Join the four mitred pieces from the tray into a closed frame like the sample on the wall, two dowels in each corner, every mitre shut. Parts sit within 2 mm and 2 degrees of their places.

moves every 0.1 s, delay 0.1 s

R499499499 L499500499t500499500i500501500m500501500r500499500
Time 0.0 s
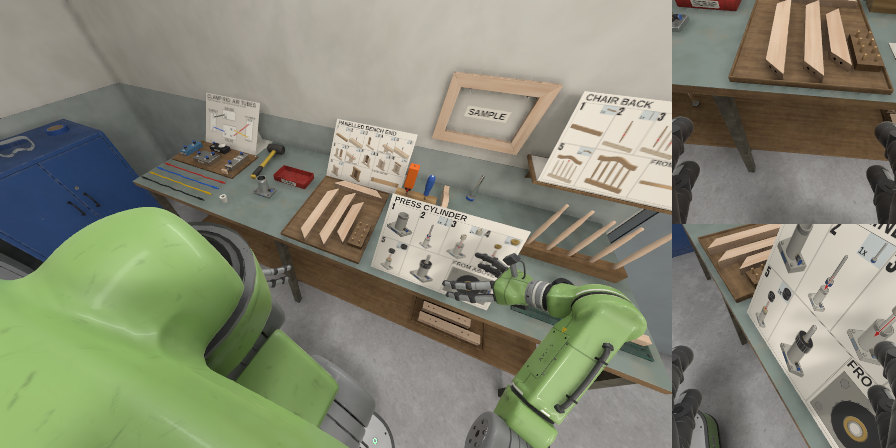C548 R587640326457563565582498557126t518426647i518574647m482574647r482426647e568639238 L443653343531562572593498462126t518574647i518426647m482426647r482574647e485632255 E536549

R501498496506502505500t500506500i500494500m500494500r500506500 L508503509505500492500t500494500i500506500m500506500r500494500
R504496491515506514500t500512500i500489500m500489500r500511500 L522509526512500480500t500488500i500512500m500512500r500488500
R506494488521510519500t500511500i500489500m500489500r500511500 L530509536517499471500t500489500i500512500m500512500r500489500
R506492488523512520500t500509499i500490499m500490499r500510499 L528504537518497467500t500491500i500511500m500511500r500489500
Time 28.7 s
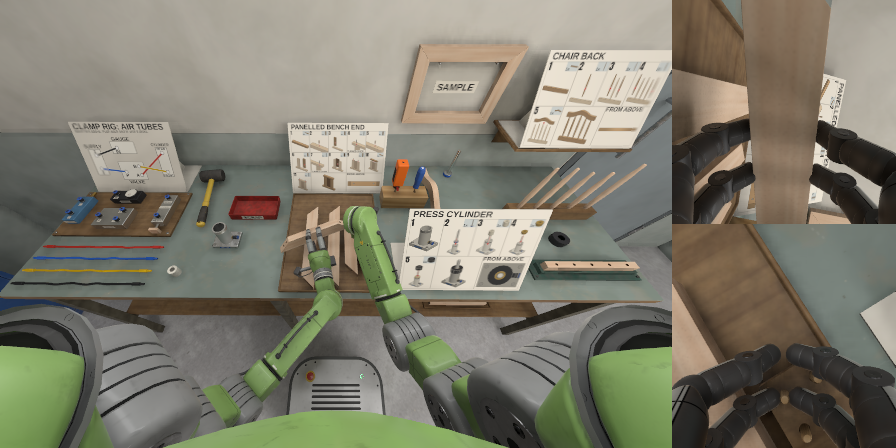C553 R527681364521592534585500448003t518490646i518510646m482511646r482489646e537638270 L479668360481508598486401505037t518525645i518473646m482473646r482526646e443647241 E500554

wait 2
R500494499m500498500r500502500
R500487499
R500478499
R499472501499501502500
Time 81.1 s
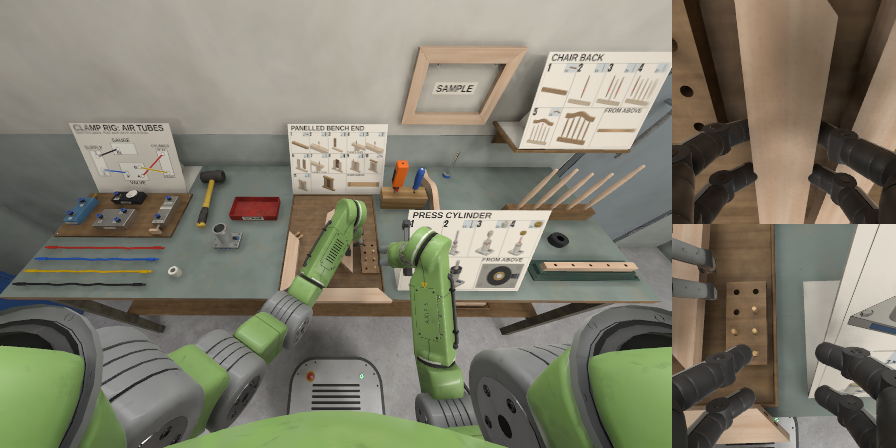C554 R542655330501591541600500497036t519474647i518527647m482527647r482473646e545632235 L506678362501596526400499507037t518526645i518473646m482473646r482526646e467632281 E500554

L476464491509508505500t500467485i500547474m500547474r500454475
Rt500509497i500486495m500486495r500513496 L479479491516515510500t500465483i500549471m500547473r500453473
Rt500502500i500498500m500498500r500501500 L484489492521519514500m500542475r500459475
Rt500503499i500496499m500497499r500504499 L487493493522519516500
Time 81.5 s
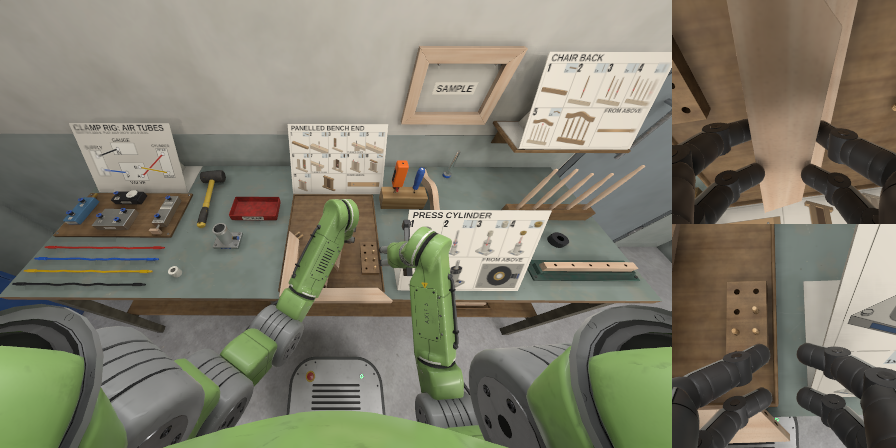C553 R543655330501591541600500497014t519485645i518514644m482514644r482485645e546632235 L498667360497589546404485524037t519526645i518473646m482478645r482522645e461637270 E500554

Rt500514494i500481492m500482492r500519492 L488496493522518518500r500459476
Rt500500501i500500501m500501501r500499501 L488498493522516520500
Rt500503500i500495499m500495499r500505499 L488500494522515521500
R496500501t500493503i500510504m500509504r500491504 L488501494521514522500
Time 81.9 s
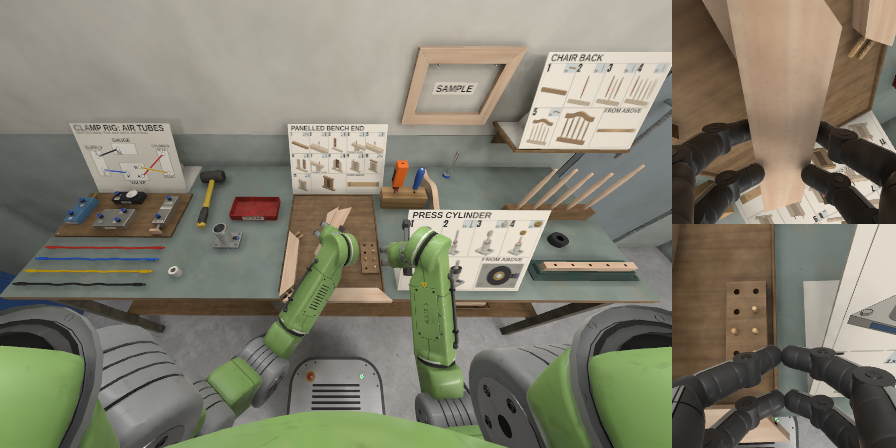C553 R543655330501591541600500497003t519489644i518508644m482509643r482491644e545632236 L493666359491571570418455535037t519526645i518473646m482478645r482522645e455641258 E500554

R477500511500503500500t500495502m500506503 L488503494521512523500
R458501524499507500500t500495502 L488504494521511524500
R456508535500511500500i500503501 L488506495520509526500
R468518542500513500500 L487508496519507527500
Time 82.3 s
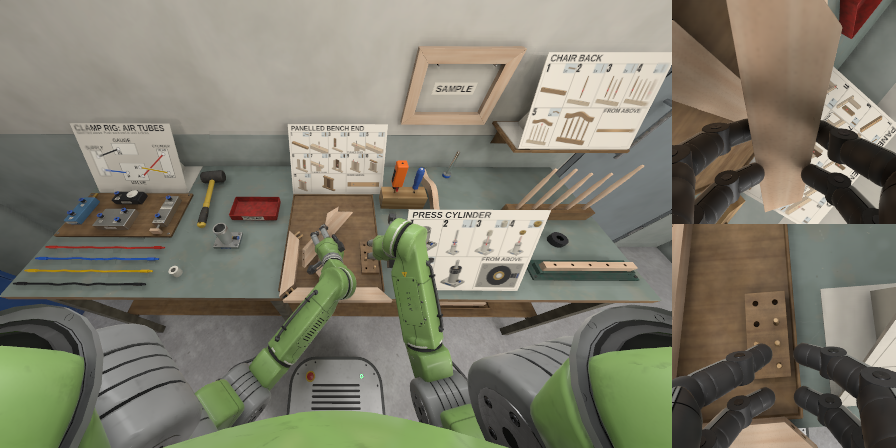C553 R531656338504592540600500491015t519484647i518515646m482515647r482485646e545632243 L488666358485542589446421529037t519526645i518473646m482478645r482522645e447644246 E500554

R493528542500512500500 L488509496519505527500
R515534536501511500500 L490509495518504525500
R521538523501507501500 L495505496512502516500
R515535510501504501500 L499501497505501506500
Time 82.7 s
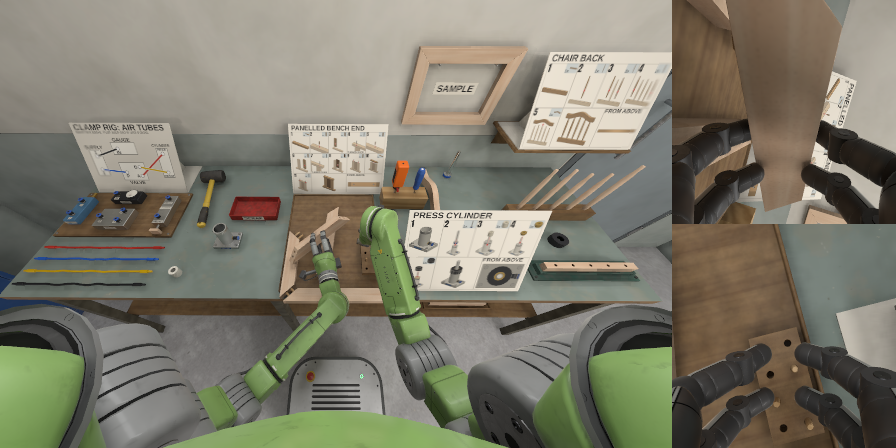C554 R531668354511592538596499474016t519484647i518516646m482516647r482484646e542634258 L484669356482512598480402508037t519526645i518473646m482477645r482522645e443646241 E500554

R508523502 L500499498502500501500
hold
hold
hold
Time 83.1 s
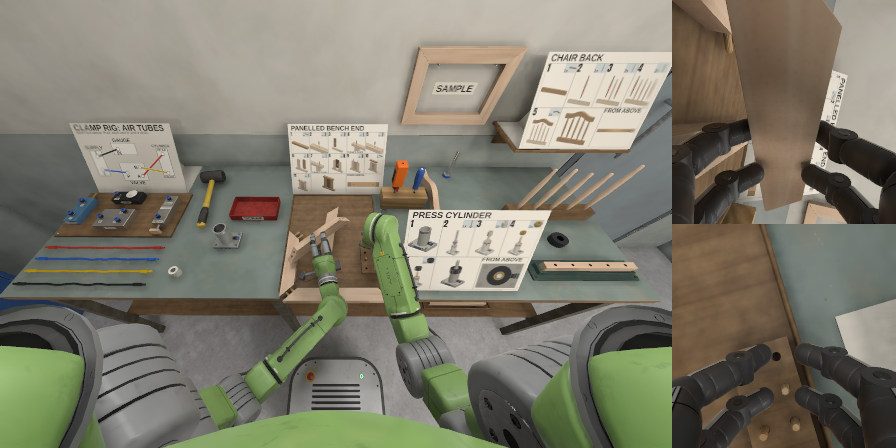C553 R533676356511592538596500472016t519484647i518516646m482516647r482484646e542637259 L483669356482509598482402505037t519526645i518473646m482477645r482522645e442646241 E500554

hold
hold
R501500499
hold
R501499499
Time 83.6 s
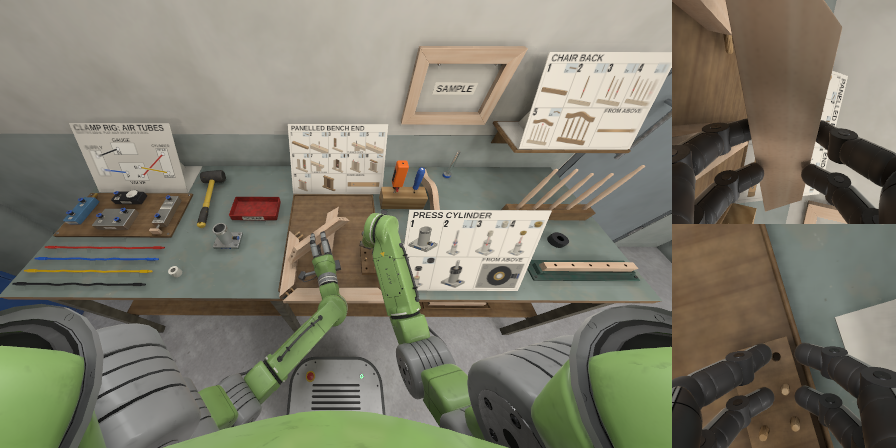C553 R534677356511592539596500472016t519484647i518516646m482516647r482484646e542637258 L483670356482509598482402506037t519526645i518473646m482477645r482522645e442646241 E500554

hold
hold
hold
R499506499501500500500
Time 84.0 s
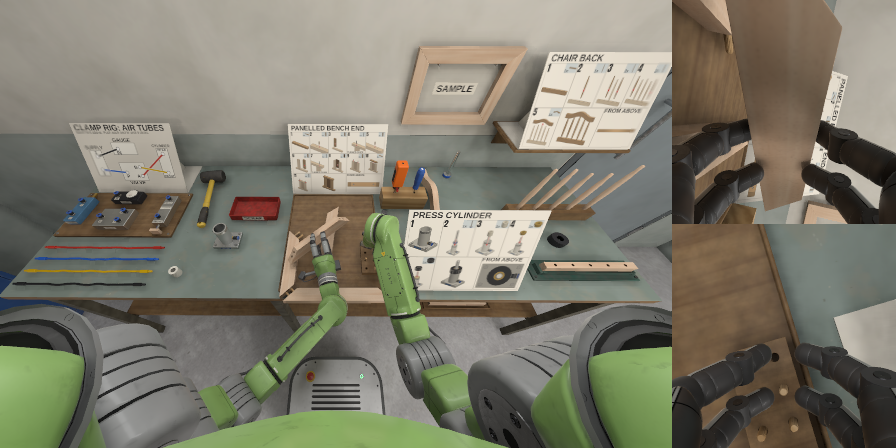C553 R534676356511592538596500472016t519484647i518516646m482516647r482484646e542637258 L483670356482509598482402506037t519526645i518473646m482477646r482522645e442646241 E500554

R499512499
R499514499
R500510500
R500506499
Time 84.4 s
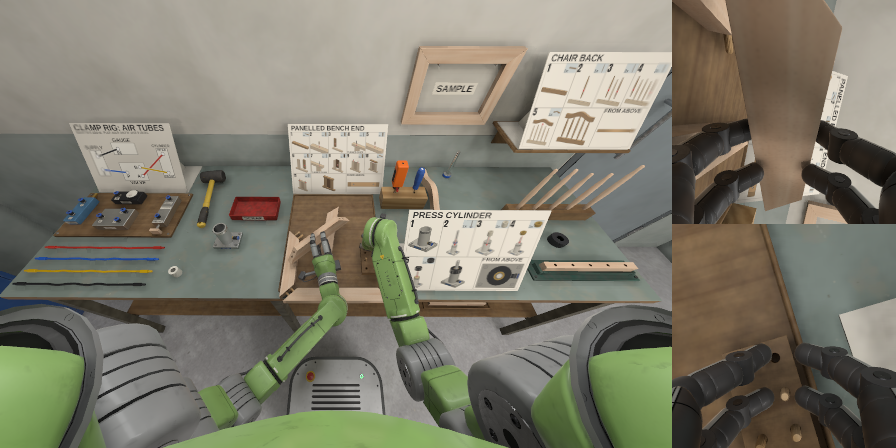C553 R534682356511591539596500472016t519484647i518516646m482516647r482484646e542638257 L483670356482509598482402506037t519526645i518473646m482477646r482522645e442646241 E500554

R500502499
hold
hold
Rt500505500i500496500m500495500r500504500
hold
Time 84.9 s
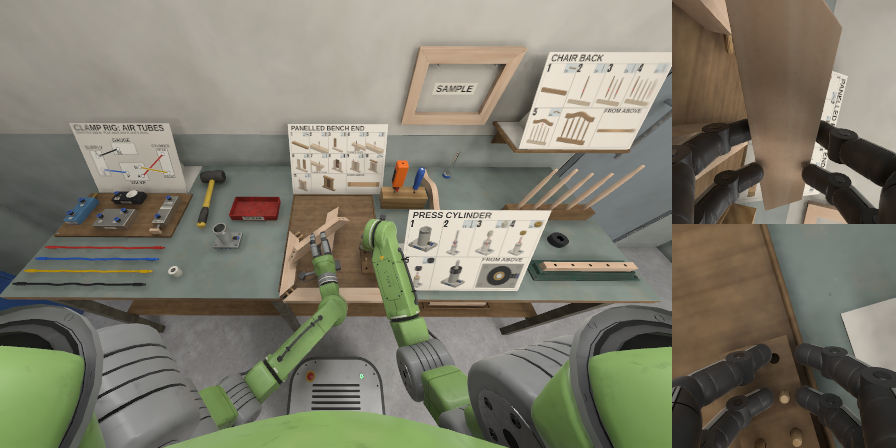C553 R534682356511591539596500472016t519484647i518516646m482516647r482484646e542638257 L483670356482509598482402506037t519526645i518473646m482477646r482522645e442646241 E500554

Rt500505500i500496500m500495500r500504500
Rt500503499i500497499m500496499r500503499
Rt500506497i500492497m500492496r500508497
Rt500508497i500489496m500488495r500511496
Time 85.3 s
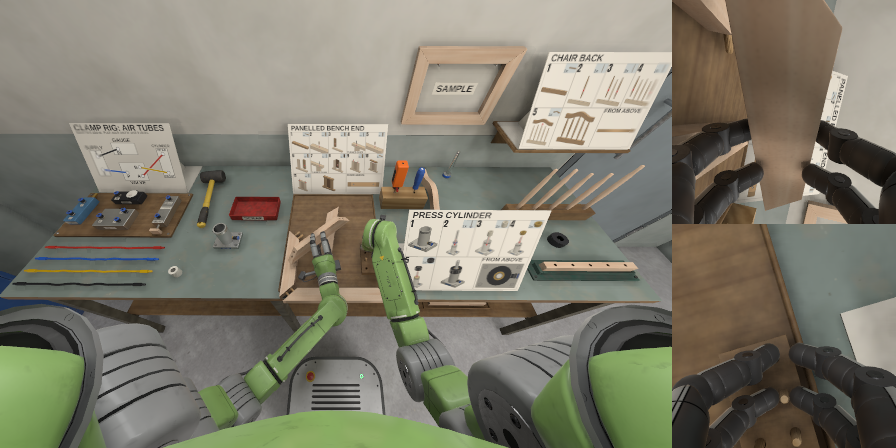C553 R534682356511591539596500472005t519490646i518511646m482511646r482489646e542638257 L483670356482509598482402506037t519526645i518473646m482477646r482522645e442646241 E500554

hold
Rr500510496
Rt500496501i500504502m500501501r500500501
hold
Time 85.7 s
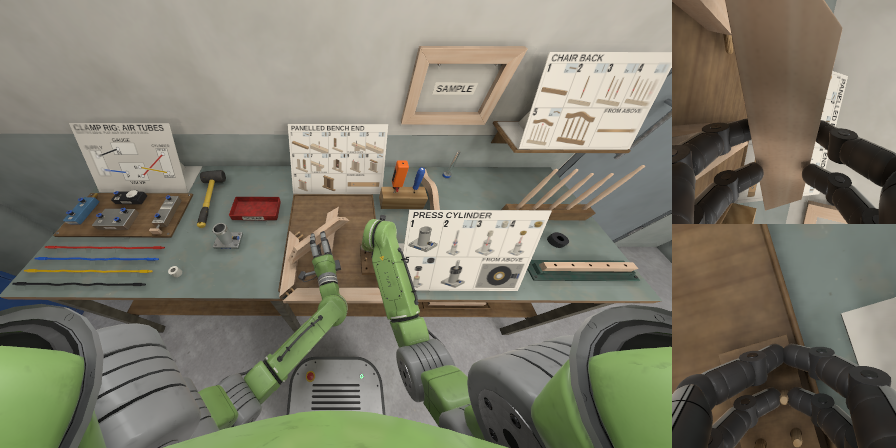C553 R534682356511591539596500472000t519494645i518506645m482509646r482490646e542638257 L483670356482509598482402506037t519526645i518473646m482477646r482522646e442646241 E500554

Rt500497501m500501501r500500501
hold
R500497499 Li500550470m500544473
R500492499
